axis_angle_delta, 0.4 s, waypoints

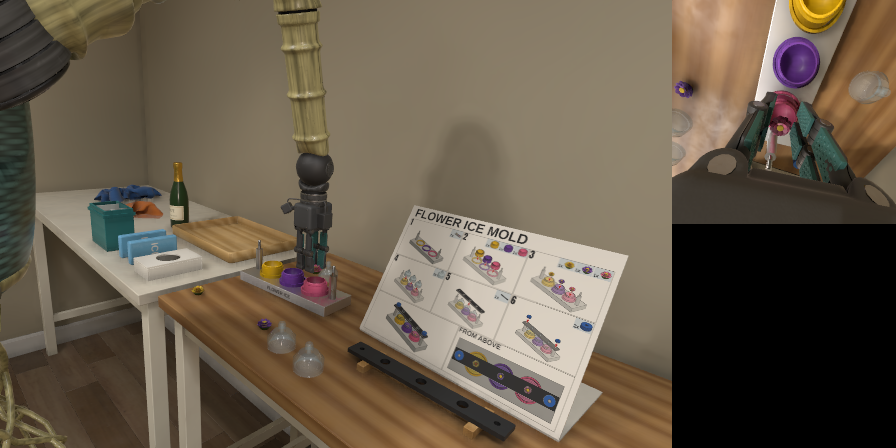R 684 -266 102, 1 0 -100, 98 -21 1, 30. Base. Camera -172 -769 451, 86 44 -25, 47 -88 6

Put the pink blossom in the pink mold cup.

position: -0.1 -0.1 -2.1; rotation: -0.66 0.00 -0.75 0.7; gripper: 2.9
base: 0.0 0.0 0.0
